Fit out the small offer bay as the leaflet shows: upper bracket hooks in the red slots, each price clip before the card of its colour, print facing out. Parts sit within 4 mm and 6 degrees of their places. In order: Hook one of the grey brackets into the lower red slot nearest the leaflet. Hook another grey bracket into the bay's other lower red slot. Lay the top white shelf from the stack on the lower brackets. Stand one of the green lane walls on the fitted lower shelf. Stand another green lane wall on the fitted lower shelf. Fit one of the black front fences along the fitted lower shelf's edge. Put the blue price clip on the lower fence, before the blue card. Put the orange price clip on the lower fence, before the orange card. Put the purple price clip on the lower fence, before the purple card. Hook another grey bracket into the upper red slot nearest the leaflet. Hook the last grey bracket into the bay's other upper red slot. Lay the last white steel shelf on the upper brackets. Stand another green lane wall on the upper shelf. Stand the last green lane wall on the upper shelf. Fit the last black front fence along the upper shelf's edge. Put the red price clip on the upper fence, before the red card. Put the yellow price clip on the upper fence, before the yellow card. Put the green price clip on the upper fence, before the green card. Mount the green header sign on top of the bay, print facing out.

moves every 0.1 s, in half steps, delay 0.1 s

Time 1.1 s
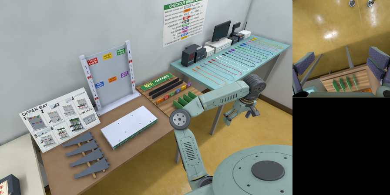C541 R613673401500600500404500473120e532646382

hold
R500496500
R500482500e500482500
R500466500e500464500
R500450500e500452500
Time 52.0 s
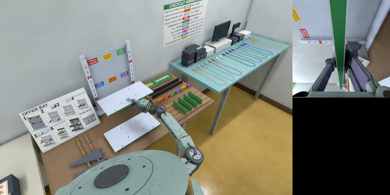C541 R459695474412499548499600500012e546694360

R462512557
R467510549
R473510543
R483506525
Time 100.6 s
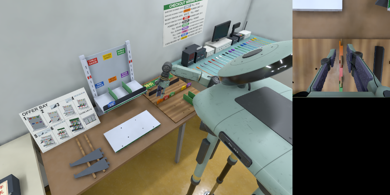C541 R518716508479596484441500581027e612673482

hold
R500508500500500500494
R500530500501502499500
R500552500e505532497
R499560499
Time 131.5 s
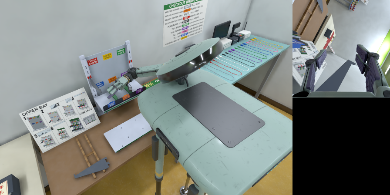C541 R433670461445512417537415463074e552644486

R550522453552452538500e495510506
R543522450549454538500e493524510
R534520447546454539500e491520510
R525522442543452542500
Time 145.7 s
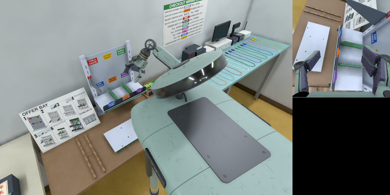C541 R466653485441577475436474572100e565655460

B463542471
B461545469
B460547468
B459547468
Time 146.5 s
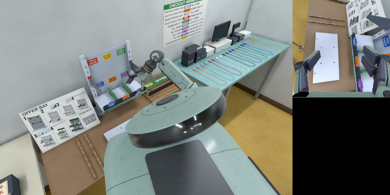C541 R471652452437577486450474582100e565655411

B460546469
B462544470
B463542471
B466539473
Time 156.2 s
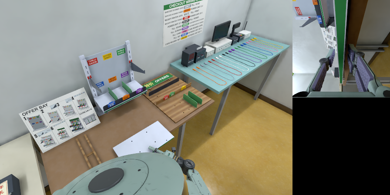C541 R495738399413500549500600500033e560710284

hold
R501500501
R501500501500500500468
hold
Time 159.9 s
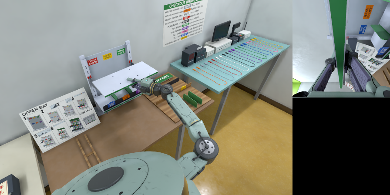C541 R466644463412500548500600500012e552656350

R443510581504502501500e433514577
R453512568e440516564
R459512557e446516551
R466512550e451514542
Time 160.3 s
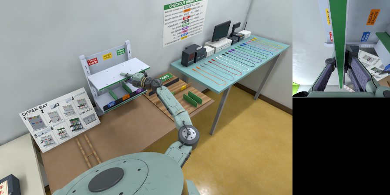C541 R454646480412500548500600500012e538658366

R468512544
R482508526
R493504510
hold
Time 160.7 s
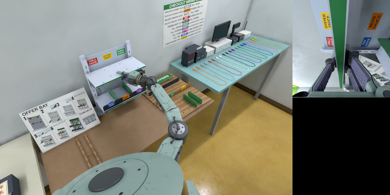C541 R447648489413500549500600500012e529659374

hold
hold
hold
R501494499503500503500
hold
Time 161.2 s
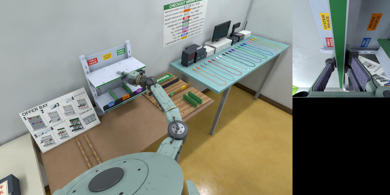C541 R447649489413500549500600500012e529660373

hold
hold
R501498499503500503500
R500502500
R500508500503498503500
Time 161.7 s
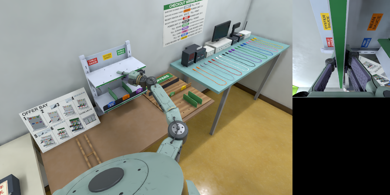C541 R447649489413499549500600501012e529660373

R500508500504498504500
R500508500
R500508500
R500508500
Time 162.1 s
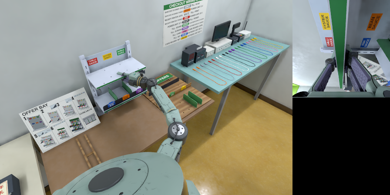C541 R448651489412497548498600502012e529663374

R500508500
R500508500
R499510499
R499508499
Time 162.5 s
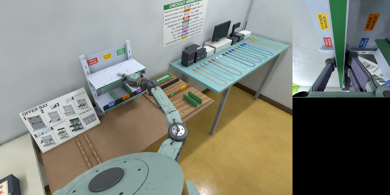C541 R448653489412497548498600502012e529664374

R499508501
R497508503
R497506503501500501500
hold
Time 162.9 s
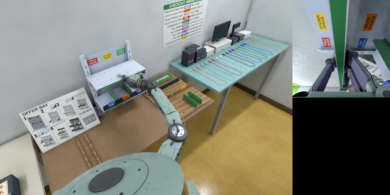C541 R447655490412497548497600502012e529666374

hold
R497506500499500499520
R499506499
R500506497
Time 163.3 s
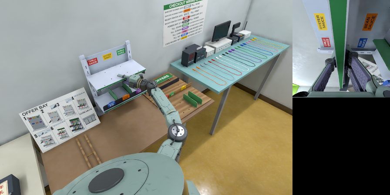C541 R447655490412498548498600501015e529666374

R507504495
R527500476
R554500452500500500492
R584502430503498497500
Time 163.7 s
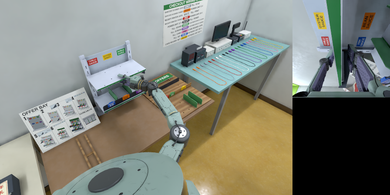C541 R450656486412498548498600501032e531666373

R598508418504496490500
R604528414510490471500
R602548414515482454500e554456428
R597562415521480441500e543446431
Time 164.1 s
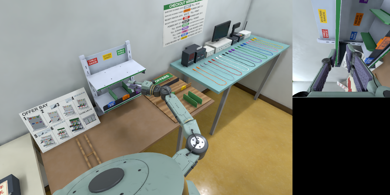C541 R470660470411506545511599507024e548665358

R593566411523484435500
R582566409526490432500
R577568405526496429500
R559556419524498441500
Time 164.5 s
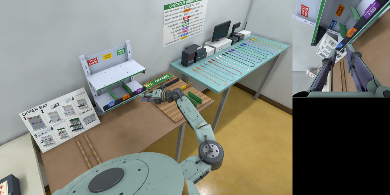C541 R488673452418538542551582525024e557654341

R543542440517500457500
R522526466509500475500
R509510487
hold
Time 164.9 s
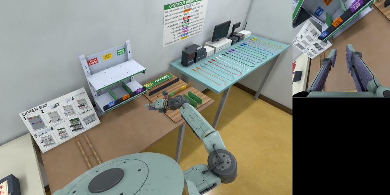C541 R495680441430553548570563532024e561644325

hold
hold
hold
B501499500
B503496501
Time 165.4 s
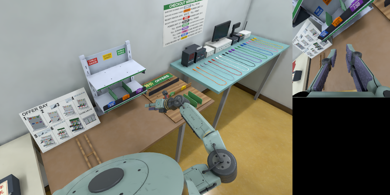C541 R496680442430554547570563532024e561644325

B506493502
B510488504
B514485505
B517481506
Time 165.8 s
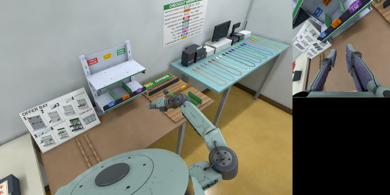C541 R497680445430554547570563533024e563644328

B520477506
B523473507
B525470508
B528467510
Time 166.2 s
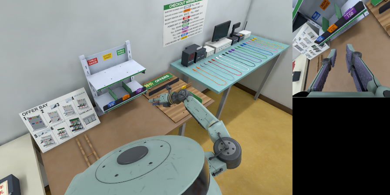C541 R503680454429554545569563534024e570644338

B531465511
R500500500501500499500 B533462511
B535459512
B536458512
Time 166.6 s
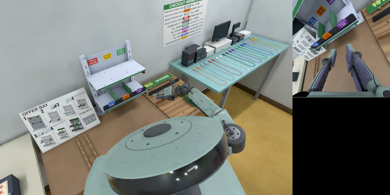C541 R510680468428554543569563537024e581644353

B538457513
B540455513
B540454514
B541453514
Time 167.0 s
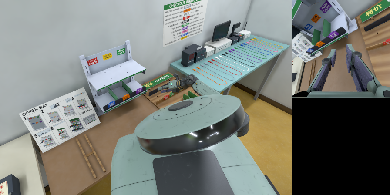C541 R519680486426554541567563539024e593644373

B541453514
B541454513
B541453514
B539455513
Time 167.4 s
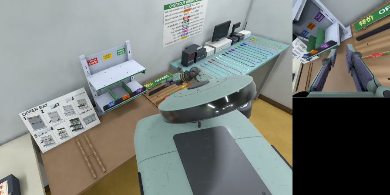C541 R528680505425554538566563542024e606644395

B539454513
B538456513
B536458512
B534461511
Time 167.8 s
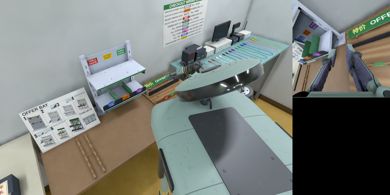C541 R535680523423554535564563544024e618644417

B532464511
B530466510
B527469509
B524472508
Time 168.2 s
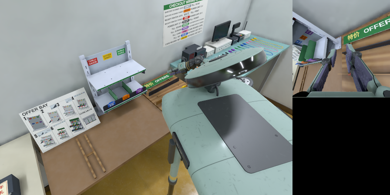C541 R541680538422554532563563546024e627644435

B521475507
B518479506
B515483505
B511487504
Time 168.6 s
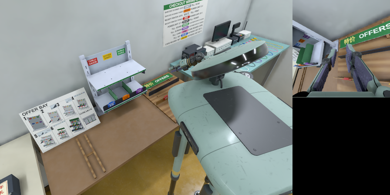C541 R545680548422554531562563547024e633644447

B508491503
B504495502
hold
hold
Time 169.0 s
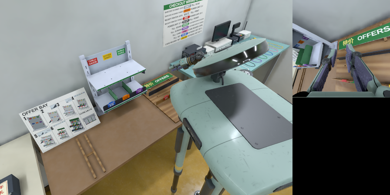C541 R545680552421554530561563548024e635644453

hold
hold
hold
hold
R520514486501500490500
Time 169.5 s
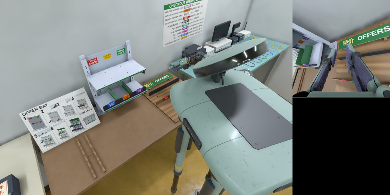C541 R545680551421554530561563548024e635644452

R544528469503498479500e514484464
R567544452507498468500e524486443
R579554442512498463500e530496430
R584564436516500461500e537508417
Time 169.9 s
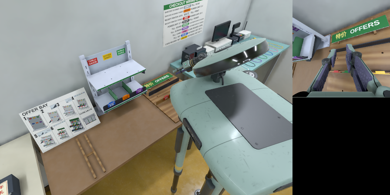C541 R555687544431565532570550550024e638641446

R583566437519500464500e532506413
R582568439519500466500e531512409
R582570439519500466500e524514411
R581568443517498469500e515506417
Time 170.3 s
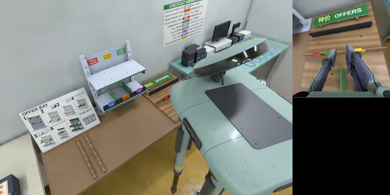C541 R572701532449575542580524555024e644643428

R578564446515496471500
R566552457510496477500
R545538468506498484500e505510459
R526522483504498490500e504514477
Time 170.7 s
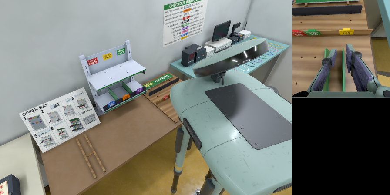C541 R587712522462578549581503558024e647644413

Re502508491
R501500499499500499500
hold
R500504500499500499490
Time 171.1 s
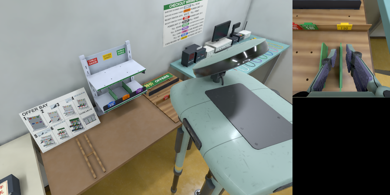C541 R589714520464579550581500559024e647645409

R500520500
R499538499
R499548499
R500548500500502500500
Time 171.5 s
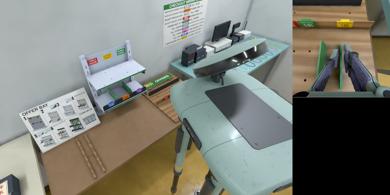C541 R589719520464579549581500559014e648646411

R501544499
R500536497
R499522499
R500508500
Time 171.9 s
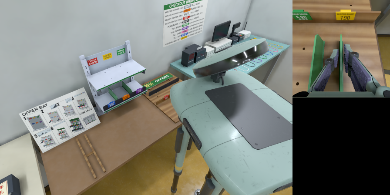C541 R589728520464579550581500558014e648649413

hold
R503500500500500500486
hold
R500500500
hold
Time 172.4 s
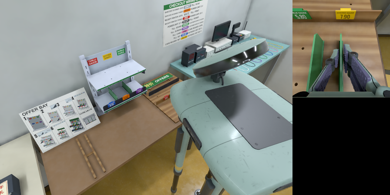C541 R589728520464579550581500558009e649649413

hold
hold
hold
hold
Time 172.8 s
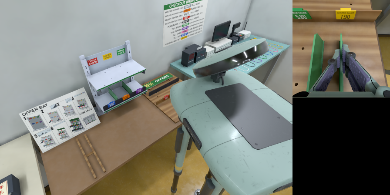C541 R589728520464579550581500558003e648649413

R500482500
R497462500
R487432499499500499500e492474490
R472412499e494484495
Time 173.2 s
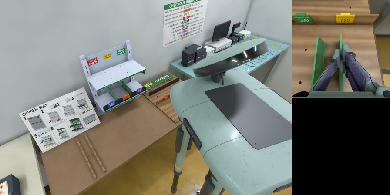C541 R589723520465579550581500558003e648647412

R443400497498500496500e495490512
R418402496497502495500e494492537
R399400496497502492500e490484559
R398404494497502492500e486484573
